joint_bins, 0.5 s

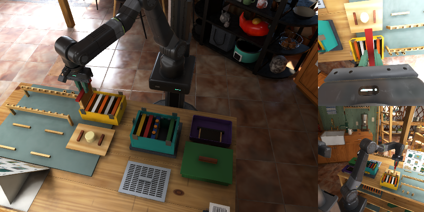R joints 28 36 61 0 83 -28, 529 -325 1133, 0 -1 -100, -1 -100 1, 17. Torso joints 489. Base. Camera 1162 173 1893, -62 -15 -77, -22 98 -1

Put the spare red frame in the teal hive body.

84 106 157 128 122 172 0 128 128 128 128
